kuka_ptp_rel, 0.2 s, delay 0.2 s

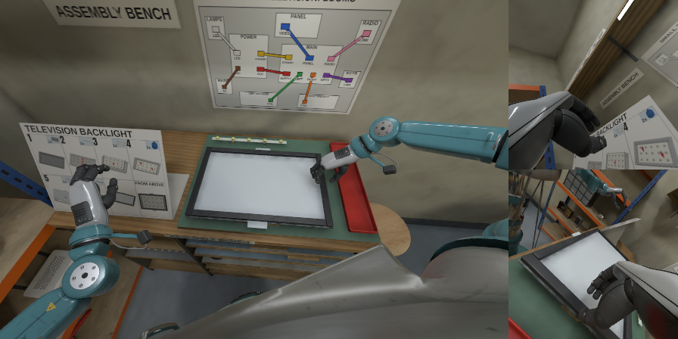R joints 47 79 -71 96 118 -46 -73, 379 -375 95, 0 1 -100, 38 92 1, 30, tips 15 25 124, 21 69 125, 4 69 125. L joints 13 47 -49 121 -70 -58 111, 494 216 241, 91 -8 -40, -41 -17 -90, 20, tips 15 -29 124, 21 -64 125, 4 -64 125. Torso joints 390. Base. Head -20 52. Camera 113 -26 619, 58 -21 -79, -34 -94 0

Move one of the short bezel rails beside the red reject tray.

R: PTP_REL {A1 0.00, A2 -0.05, A3 -0.01, A4 -0.03, A5 -0.04, A6 0.01, A7 0.03}
R: GRIP(29.3)
L: PTP_REL {A1 0.14, A2 2.26, A3 -4.91, A4 -1.58, A5 -9.56, A6 1.82, A7 7.80}
L: GRIP(20.2)
